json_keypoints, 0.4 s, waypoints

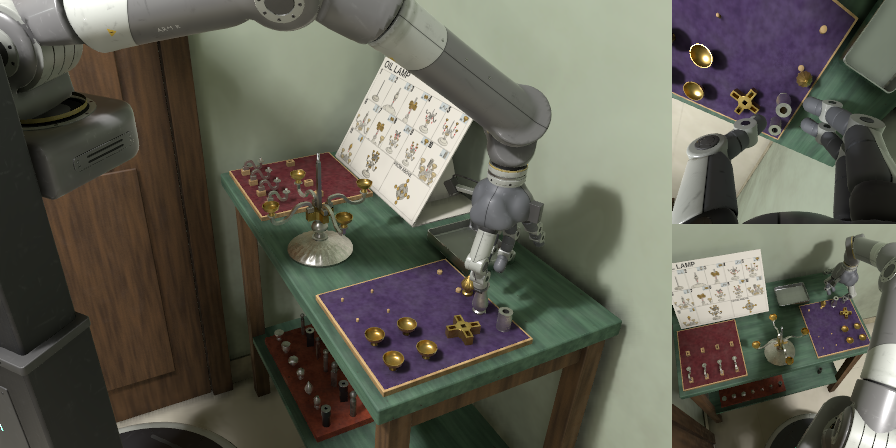R 369 -628 106, 0 0 -100, 97 -23 0, 47, tips 0 -36 176, 30 33 178, 0 34 178, -30 124 157. Base. Camera -516 -772 712, 77 38 -51, 44 -90 -1
{"arm": {"points": [368.8, -629.0, 226.4, 336.3, -620.9, 106.5, 401.2, -636.0, 106.4], "thumb": [0.0, -36.2, 176.3], "index": [30.3, 33.3, 178.2], "middle": [0.0, 33.7, 177.7], "ring": [-30.3, 124.4, 157.1]}, "base": [0.0, 0.0, 0.000]}

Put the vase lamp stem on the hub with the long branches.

{"arm": {"points": [368.8, -629.5, 222.8, 340.4, -621.2, 102.8, 397.2, -636.7, 102.7], "thumb": [0.0, -32.3, 176.3], "index": [30.3, 29.6, 178.2], "middle": [0.0, 30.9, 178.4], "ring": [-30.3, 124.2, 157.2]}, "base": [0.3, 0.0, 0.000]}
